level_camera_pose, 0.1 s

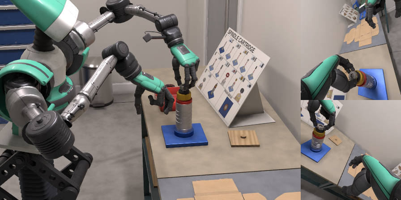R -8 655 1390, 0 100 0, 100 0 8, 67, tips 15 6 125, 24 87 126, 6 87 126, -10 40 66, -21 39 60. L 100 665 1613, 2 100 1, -61 0 79, 24, tips 16 -26 124, 24 -64 125, 6 -66 126, -10 -43 56, -22 -42 51. Camera 875, -1 41 91, 100 2 0
R498664598500600500600500508067t500500500i500500500m500500500r500500500l500500500 L525666653502600501439500579024t500500500i500500500m500500500r500500500l500500500

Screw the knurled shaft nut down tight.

Rm500499500 L525667654501600501479500598009t500481494i498510497m501510497
